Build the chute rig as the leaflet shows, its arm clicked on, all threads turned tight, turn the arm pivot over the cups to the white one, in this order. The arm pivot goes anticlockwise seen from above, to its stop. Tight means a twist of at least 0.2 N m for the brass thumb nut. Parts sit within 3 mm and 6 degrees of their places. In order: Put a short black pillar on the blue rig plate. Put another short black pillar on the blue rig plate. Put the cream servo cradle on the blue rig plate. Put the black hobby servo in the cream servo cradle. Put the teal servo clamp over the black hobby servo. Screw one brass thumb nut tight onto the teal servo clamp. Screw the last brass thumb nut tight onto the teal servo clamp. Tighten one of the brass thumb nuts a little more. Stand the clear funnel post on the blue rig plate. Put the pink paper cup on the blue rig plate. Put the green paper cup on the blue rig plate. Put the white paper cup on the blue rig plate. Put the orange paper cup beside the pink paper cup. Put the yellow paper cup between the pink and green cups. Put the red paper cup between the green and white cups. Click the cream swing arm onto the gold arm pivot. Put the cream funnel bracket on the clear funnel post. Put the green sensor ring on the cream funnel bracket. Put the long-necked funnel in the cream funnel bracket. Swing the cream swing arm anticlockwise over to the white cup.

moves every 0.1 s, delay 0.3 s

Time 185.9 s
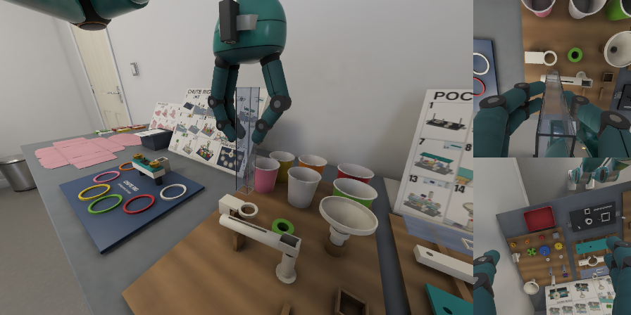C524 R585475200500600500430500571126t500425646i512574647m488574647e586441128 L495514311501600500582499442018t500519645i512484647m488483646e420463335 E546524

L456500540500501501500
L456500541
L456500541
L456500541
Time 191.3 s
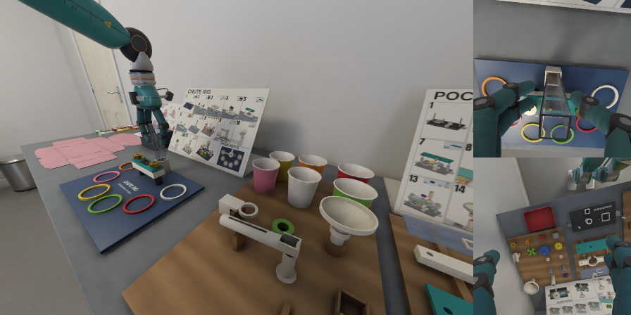C524 R585475199500600500430500571126t500425646i512574647m488574647e586441128 L436531367502600501583498444058t500539646i512464647m488464647e389444313 E546524

L530482492499495500500
L542493488499492500500
L552500485500491500500
L557500484500490500500e523525527
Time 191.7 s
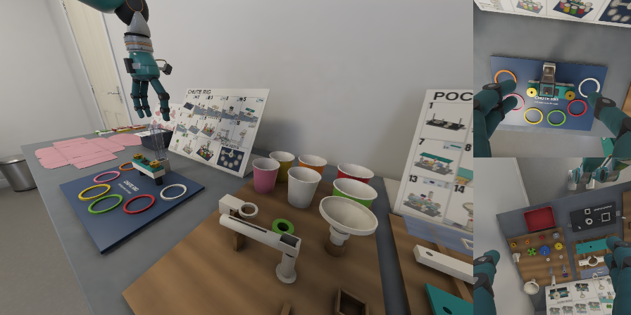C524 R585475200500600500430500571126t500425646i512574647m488574647e586442129 L441514366502600501585498447089t500554646i512447647m488448647e390443313 E546524

L559500483500490500500e531523529
L560499482500490500500
L559501482499489500500
L559498483500489500500
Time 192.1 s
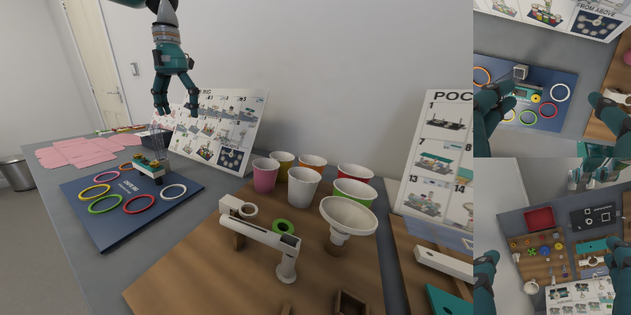C524 R585475200500600500430500571126t500425646i512574647m488574647e586442129 L464513359502600500591498459090t500554646i512447647m488447647e399453324 E546524

L559500482500490500500
L558502482499490500500
L555512484499490500500
L550524485500491499500
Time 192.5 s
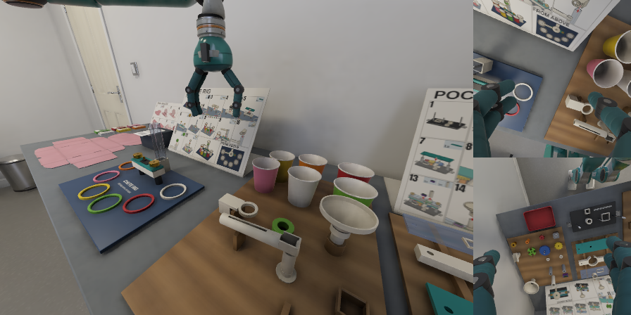C524 R585474200500600500430500571126t500425646i512574647m488574647e586441129 L490512351501600500597499474090t500554646i512447647m488447647e420463335 E546524

L534537489500494499500
L518544494
L506540498500499500500
L501528500
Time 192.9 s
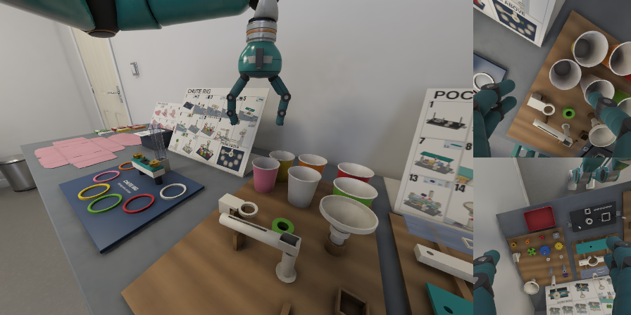C524 R585474200500600500430500571126t500425646i512574647m488574647e586441129 L513520344501600499599499488090t500554646i512447647m488447647e439471338 E546524

L500515500
Le498498499
hold
hold
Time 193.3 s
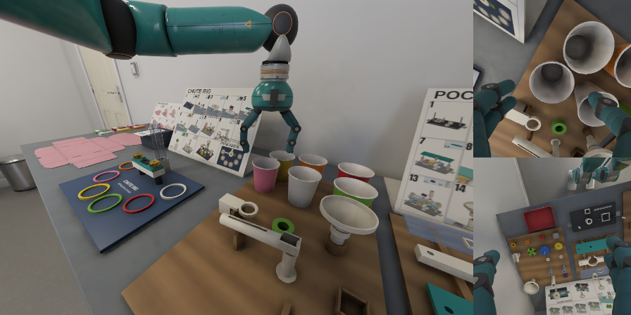C524 R585474200500600500430500571126t500425646i512574647m488574647e586441129 L516535343500600499599500490090t500554646i512447647m488447647e441477338 E546524

L499502499500500500500
L500500500
L500505501
L501516501
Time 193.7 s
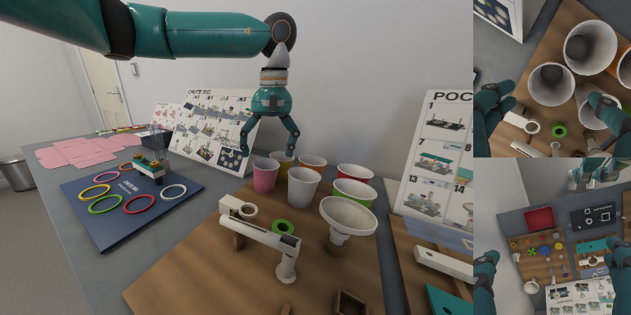C524 R585475200500600500430500571126t500425646i512574647m488574647e586442129 L516536343501600499599499489090t500554646i512447647m488447647e441477337 E546524

L501524500
L501523500
L500517500
hold
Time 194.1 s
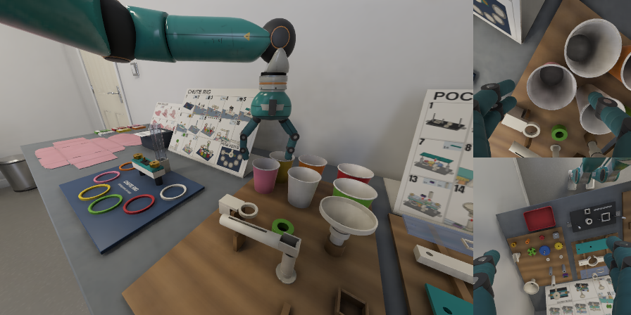C524 R585475200500600500430500571126t500425646i512574647m488574647e586442129 L516541343501600499599499489090t500554646i512447647m488447647e441480337 E546524

hold
L500500500
hold
Lt500490500i500509500m500508500
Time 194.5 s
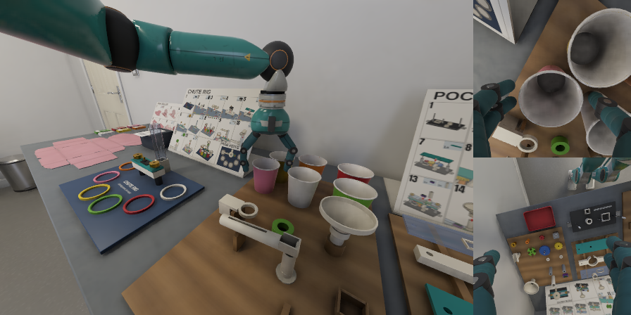C524 R585475200500600500430500571126t500425646i512574647m488574647e586441128 L517546343501600499599499490090t500554646i512447647m488447647e441482337 E546524

Lt500487500i500512500m500511500
Li500512500m500511500
Li500510500m500511500
Lt500497500i500505500m500505500
Lt500497500i500504500m500505500
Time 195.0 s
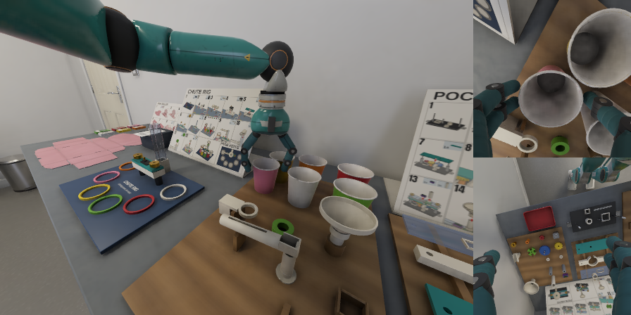C524 R585475200500600500430500571126t500425646i512574647m488574647e586441129 L517546343501600499599499490070t500543646i512457647m488456647e441482337 E546524

Lt500502500i500503500m500504500
Lt500498499i500508499m500508499
Lt500494499i500510499m500510499
Lt500491499i500509499m500508499
Lt500489499i500508499m500507499
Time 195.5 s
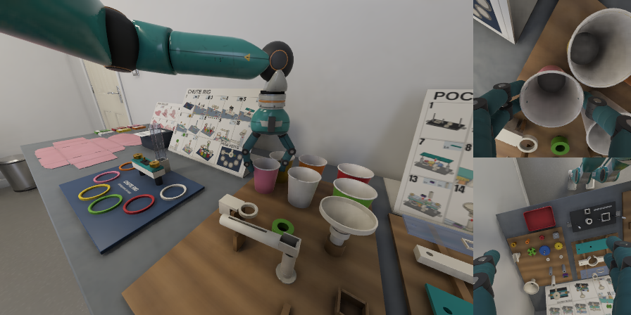C524 R585475200500600500430500571126t500425646i512574647m488574647e586442129 L517546343501600499599499490062t500542646i512462647m488463647e441482337 E546524

Lt500491499
Lt500494500i500506500m500505500
Lt500496500i500505500m500504500
Lt500498500i500503500m500502500
L500494500t500499500
L500484500i500502500m500501500
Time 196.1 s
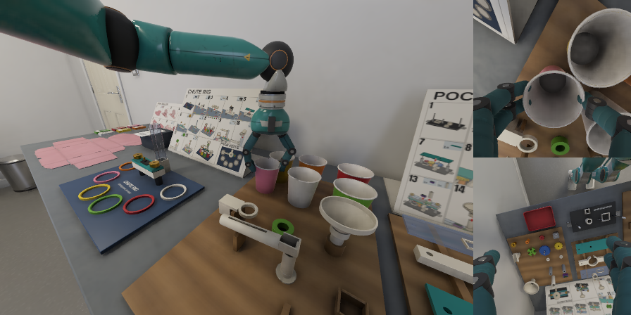C524 R585475200500600500430500571126t500425646i512574647m488574647e586442129 L517546343501600499599499490057t500541646i512467647m488467647e441482337 E546524

L498471500t500499500
L493459500t500500499
L481458499i500501500
L464465498500500500500
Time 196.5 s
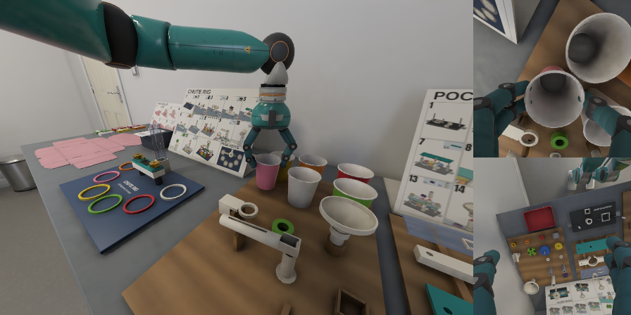C524 R585475200500600500430500571126t500425646i512574647m488574647e586441129 L516539343501600499599499490057t500541646i512467647m488467647e441479337 E546524

L450477498t500500501
L443490497500500500500
L441498496
L440501497t500499500
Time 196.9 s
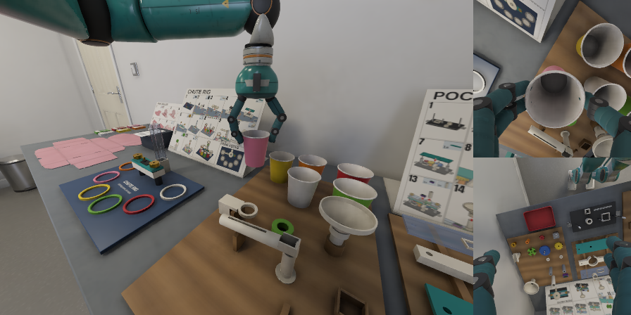C524 R585475200500600500430500571126t500425646i512574647m488574647e586441129 L501524343501600500599499490058t500542645i512467647m488467647e426469336 E546524

L439501498t500497500m500501500
L439500500t500496499i500502499m500503499
L439500502m500502500
L440500505t500498500i500502500
